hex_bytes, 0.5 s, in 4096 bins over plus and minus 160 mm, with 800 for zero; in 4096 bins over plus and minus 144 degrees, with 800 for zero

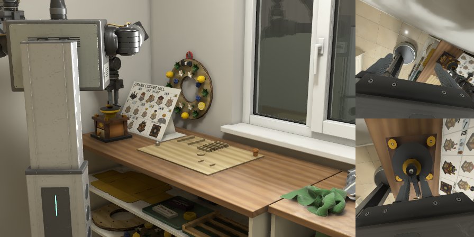R -348 464 2373, 0 100 0, 67 0 74, 26. L -775 103 2152, 0 100 -1, 61 1 80, 110. Base. Camera 666, 0 23 97, 100 1 0

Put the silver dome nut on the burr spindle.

7068236B18008007D4BA0800800800800800800000800800800
